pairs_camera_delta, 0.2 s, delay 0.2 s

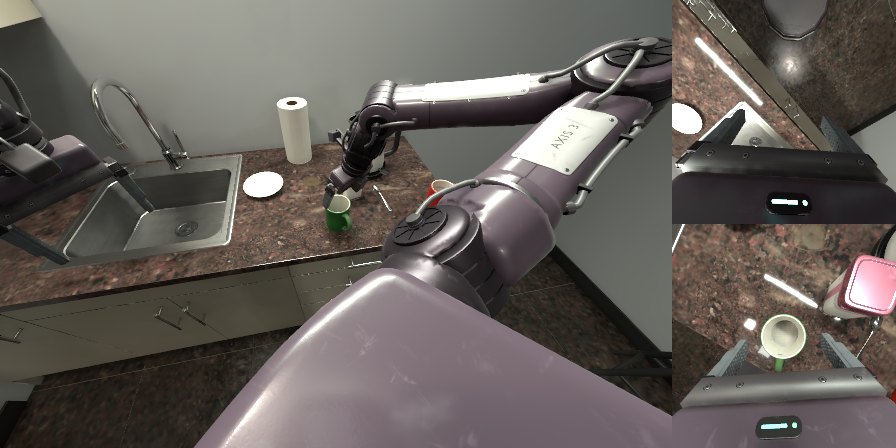R 13 -87 648, -25 42 87, 70 -54 46, 105. L -353 6 342, 0 64 77, -56 63 -53, 110. Camera 581, 0 -64 -77

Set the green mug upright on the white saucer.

R: position x=-6 y=+22 z=+34 rotation rx=+0.3 ry=+0.4 rz=-0.4 | L: position x=+0 y=+0 z=+0 rotation rx=+0.1 ry=+0.0 rz=+0.0
